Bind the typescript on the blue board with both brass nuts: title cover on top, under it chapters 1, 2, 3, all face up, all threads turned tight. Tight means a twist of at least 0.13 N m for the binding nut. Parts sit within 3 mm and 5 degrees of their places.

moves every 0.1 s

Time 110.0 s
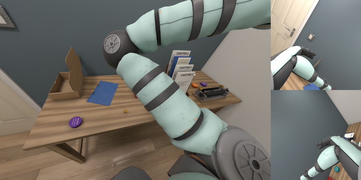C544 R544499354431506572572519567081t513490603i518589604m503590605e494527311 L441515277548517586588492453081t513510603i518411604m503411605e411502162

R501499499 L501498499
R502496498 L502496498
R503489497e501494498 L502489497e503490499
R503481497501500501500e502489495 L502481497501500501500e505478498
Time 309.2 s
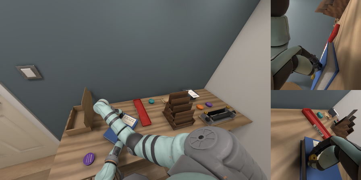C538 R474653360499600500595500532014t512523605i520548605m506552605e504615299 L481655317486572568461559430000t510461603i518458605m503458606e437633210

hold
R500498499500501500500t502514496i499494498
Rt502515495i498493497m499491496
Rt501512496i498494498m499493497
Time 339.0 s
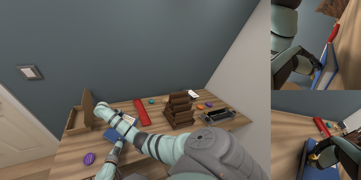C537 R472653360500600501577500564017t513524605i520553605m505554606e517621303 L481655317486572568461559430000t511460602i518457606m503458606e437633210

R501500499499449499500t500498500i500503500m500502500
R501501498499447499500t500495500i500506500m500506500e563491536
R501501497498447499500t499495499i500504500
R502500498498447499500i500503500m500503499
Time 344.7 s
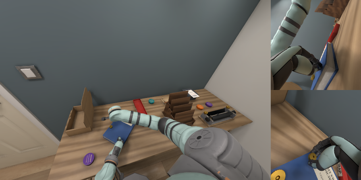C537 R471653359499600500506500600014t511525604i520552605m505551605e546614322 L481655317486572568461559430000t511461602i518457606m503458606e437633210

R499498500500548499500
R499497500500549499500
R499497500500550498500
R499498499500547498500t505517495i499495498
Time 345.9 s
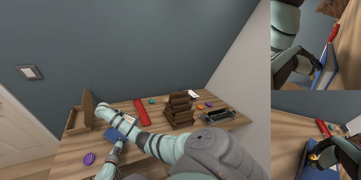C537 R472653360499600501566500575017t512524604i520553605m504554606e518621303 L481655317486572568461559430000t511460602i518457606m503458606e437633210

R500500499499449499500t500498500i500503500m500502499
R501500498499447499500t500498500i500503500m500503500
R502500498499447500500t499495500i500505500m500505500e562480539
R502500499498447500500
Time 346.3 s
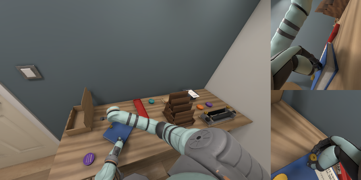C538 R471653359500600501493499600025t513520604i520557605m504558606e543618317 L481655317486572568461559430000t511460602i518457606m503458606e437633210

R501500499498448499500t500497500m501503499
R501499499499449500500t500499500i500502500
R501499500499452500500m501500500
R501498500498456500500
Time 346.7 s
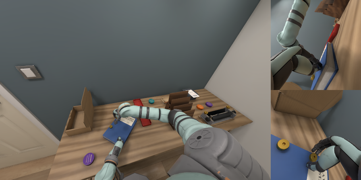C538 R471653359501600501427500569029t512518604i520560605m505560605e560605328 L481655317486572568461559430000t511461602i518457606m503458606e437633210

R501498500498460500500
R501498501499464501500
R500498501499467501500
R500497501499469501500
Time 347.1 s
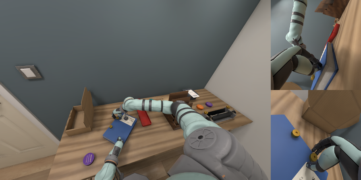C538 R471653359500600500402500522029t512518604i520560605m506559605e563594334 L481655317486572568461559430000t511461602i518457606m503458606e437633209

R500497501500470500500
R500498501500469500500
R500499500499464500500
R500498499499458500500
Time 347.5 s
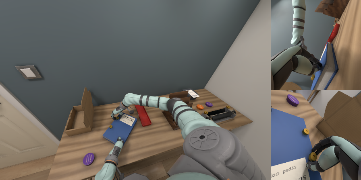C538 R472653359500600500404500471029t512518604i520560605m506560605e558592337 L481655317486572568461559430000t511461602i518457606m503458606e437633209

R499498499500453500500
R499498499500449500500
R499498499500448500500
R499498499500451500500
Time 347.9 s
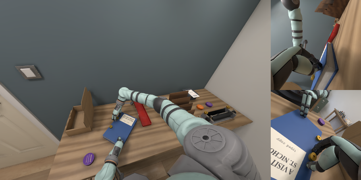C538 R472653359499600500450499413029t512518604i520560605m506559605e539592338 L481655317486572568461559430000t511461602i518457606m503458606e437633209

R500497499500469500500
hold
hold
R501499499501500499500
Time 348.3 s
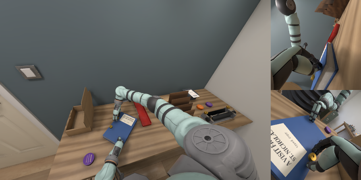C538 R472653359499600500466499406029t512518604i520560605m506559605e530590337 L481655317486572568461559430000t511461602i518457606m503458606e437633209

R500499499
Rt500503500i500498500m500497500
Rt500505500i500496500m500495500
Ri500496500m500494500
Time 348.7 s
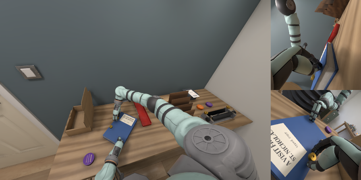C538 R472653359500600500467500406023t512521604i520557605m506556606e530590337 L481655317486572568461559430000t511461602i518457606m503458606e437633209

Rt500504500i500496500m500494500
Rt500504500i500495500m500494500
Rt500504500m500497500
Rt500499500i500495500m500500499
Rt500504499i499499499m500496498
Rt501510497i499496498m499493497
Rt501512496i499496498
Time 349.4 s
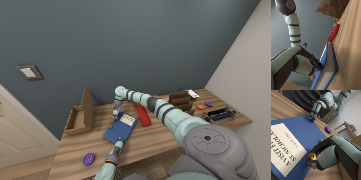C538 R472653359500600500466500406016t513524604i520553605m506552605e530590337 L481655317486572568461559430000t511461602i518457606m503458606e437633209

R500498499500504500500t501511497i499495499
R500499499500521500500
R501499499500540500500
R501499499500548500500
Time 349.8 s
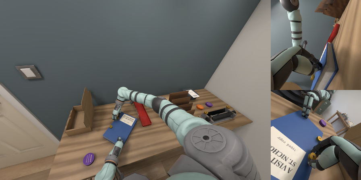C538 R472653359501600500439501421015t512525604i520553605m505551605e540592338 L481655317486572568461559430000t511461602i518457606m503458606e437633209

R501499499500549500500t501512496i499495498m500493497
R501499499500546501500t502514496i499494498
R500499499500541501500t502516495i499493498m500492497e531494498
R500498499500535501500
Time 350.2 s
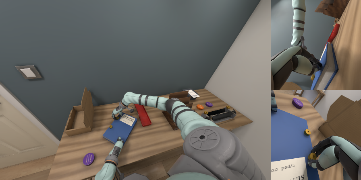C538 R471653359501600500403501477014t512525604i520552605m505551605e557592337 L481655317486572568461559430000t511461602i518457606m503458606e437633209

R500499499500530501500
R500499499500526500500
R500498499500524500500
R500499499500524500500
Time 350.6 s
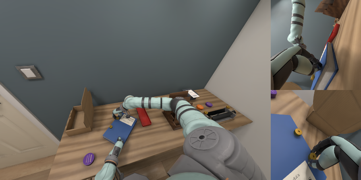C538 R471653359500600500402500518014t512525604i520552605m505551605e562590337 L481655317486572568461559430000t511461602i518457606m503458606e437633209

R500499499500524500500
R500499499500524500500
R500499499501526500500
R500498499501529500500
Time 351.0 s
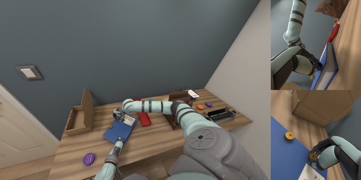C538 R471653359500600500415500553014t512525604i520552605m505551605e563595334 L481655317486572568461559430000t511461602i518457606m503458606e437633209

R499499499500532500500
R499499499500535499500
R500498499500537499500
R499499499500539500500
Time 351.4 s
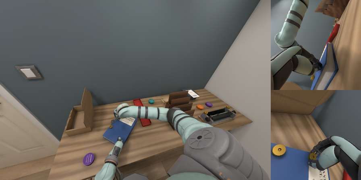C537 R471653359500600500446500584014t511525604i520552605m505551606e557605329 L481655317486572568461559430000t511461602i518457606m503458606e437633210

R499499499501541499500
R499498499501544499500
R499498499500546499500
R499498500500547499500
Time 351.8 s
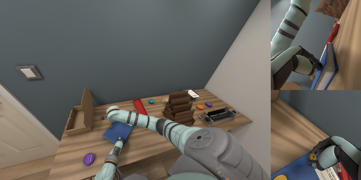C537 R471653359499600500515500599014t511525604i520552605m505551606e541616319 L481655317486572568461559430000t511461602i518457606m503458606e437633210

R499498500500549499500
R499498500500550499500t505517495i499495498
R499498499500547499500
R499498498500528498500
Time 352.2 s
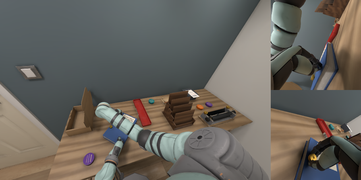C537 R472653360498600500577501563014t510524604i520550605m505551606e516620305 L481655318486572568461559430000t511460602i518457606m503458606e437633210

R499499498500510498500
R500498499
hold
Rt504512496i499496498m500493497
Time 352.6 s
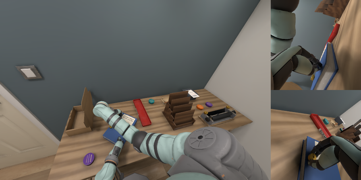C537 R472653359500600501583500556014t511525604i520552605m505552606e513619303 L481655317486572568461559430000t511460602i518457606m503458606e437633210

R500499499499497500500t501504499i500499499m500498499
R499499499499492500500t500499500i500501500m500501500e505504498
R499498500499475500500t500499500
R500498500500457500500t500498500i500502500m500502500
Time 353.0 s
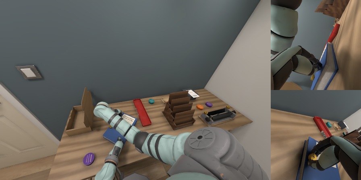C538 R472653360500600500572500569018t511523604i520553605m505554606e518621304 L481655317486572568461559430000t511460602i518457606m503458606e437633210

R500499499500449500500t500498500i500502500m500502500
R501501498499447499500t500495499i500506500m500507499
R502501498498447499500t501495500e561479538
R502501498498447499500t501497500m500504499
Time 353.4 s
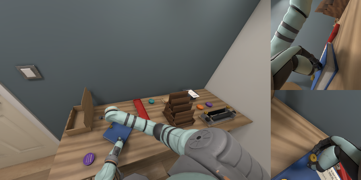C538 R471653360500600501513499599025t511520604i520557605m505558606e543618317 L481655317486572568461559430000t511460602i518457606m503458606e437633210

R501500499498447500500t501500501i500502501
R501499499498448500500t501501500
R501498499499452500500
R501498500499456501500
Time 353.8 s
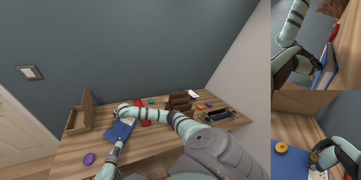C538 R471654359501600501433500575029t513519604i520560606m505560605e560605328 L481655317486572568461559430000t511461602i518457606m503458606e437633210

R501499500499460501500
R501499500499463500500
R500498501499467500500
R500498501499469500500
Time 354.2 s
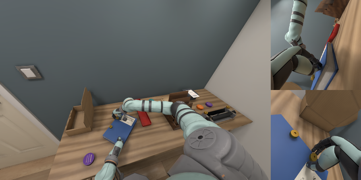C538 R471654359500600501404500528028t513519604i520560606m505560605e563594335 L481655317486572568461559430000t511461602i518457606m503458606e437633210

R500498500499470500500
R500498500499469500500
R500498500500464500500
R500499499500458500500
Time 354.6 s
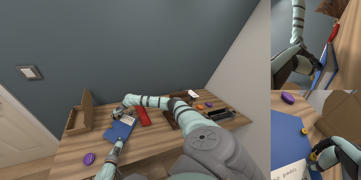C538 R471653359501600500402501479028t513519604i520560606m505560605e557592337 L481655317486572568461559430000t511461602i518457606m503458606e437633209

R500499499499452500500
R500498499499449500500
R499498499500448500500
R499498499500451500500
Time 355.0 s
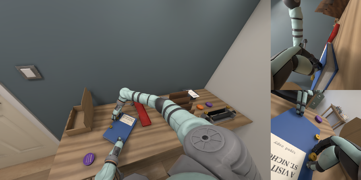C538 R471654359500600500443500418028t513519604i520560606m505560605e538591338 L481655317486572568461559430000t511461602i518457606m503458606e437633209

R500498499500470500500
R500498499501489499500
R501498499501498499500
hold
